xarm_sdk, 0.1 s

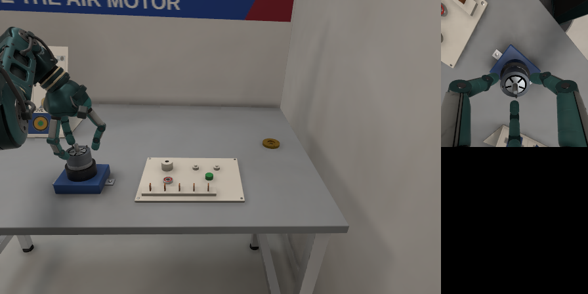R 338 197 112, 0 0 -100, -68 73 0, 64, tips 0 -40 153, 34 20 152, -35 20 153. Base. Camera -48 -414 485, 76 42 -49, 50 -86 4
arm.set_servo_cartesian([338.2, 197.2, 112.1, 179.9, 0.3, -137.1])
arm.set_gripper_position(366)
arm.move_thumb(0.0, -40.1, 152.9)
arm.move_index(34.5, 19.9, 152.5)
arm.move_middle(-34.9, 20.1, 152.6)
base.move(0.0, 0.0, 0.0)

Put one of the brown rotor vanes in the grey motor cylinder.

arm.set_servo_cartesian([352.6, 184.9, 149.7, 180.3, 2.0, -140.4])
arm.set_gripper_position(262)
arm.move_thumb(0.0, -28.9, 152.9)
arm.move_index(25.9, 14.8, 152.5)
arm.move_middle(-25.2, 15.0, 152.6)
base.move(0.2, 0.0, 0.0)
